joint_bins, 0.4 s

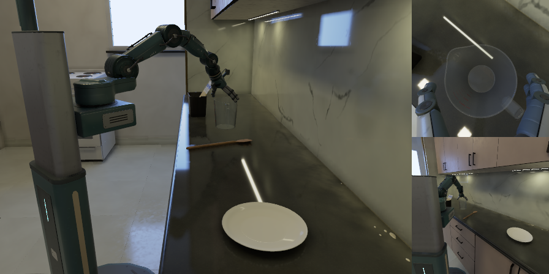R joints -15 24 53 71 11 25 72, 727 -29 153, 52 0 -85, -1 -100 0, 106, tips 0 -75 116, 10 74 116, -10 74 116. Torso joints 772. Camera -451 -981 444, 70 64 -31, 68 -74 0

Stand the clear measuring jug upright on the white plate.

130 124 139 117 126 127 131 255 128 128 128 128 128 128 128 128 128 128
